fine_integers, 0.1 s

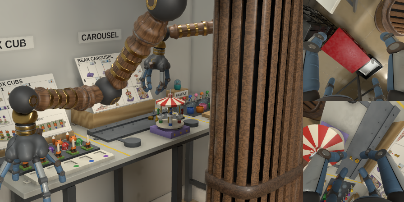R 666 -216 1011, 11 7 -99, 97 -24 9, 58, tips 0 -39 179, 39 0 179, 0 39 179, -39 0 179. L 249 653 900, 0 0 -100, 0 -100 0, 195, tips 0 110 179, 110 0 179, 0 -110 179, -110 0 179. Base. Camera -886 1140 1487, 73 -63 -25, -65 -76 0
66648,-21581,101097,24522,19297,2053,5812,0,-3877,17902,3877,-29,17892,45,3895,17869,-3863,5,17899,24925,65296,90007,-31407,2,37,19540,0,10972,17884,10980,1,17880,0,-10981,17880,-10984,1,17878,0,0,0

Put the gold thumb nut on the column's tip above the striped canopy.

70072,-23144,97784,25605,17108,3014,5776,0,-3839,17929,3888,-29,17887,45,3879,17909,-3911,5,17901,24929,65277,90043,-31401,1,28,19540,0,10972,17884,10980,1,17880,-1,-10981,17880,-10984,1,17878,-13,-1,1
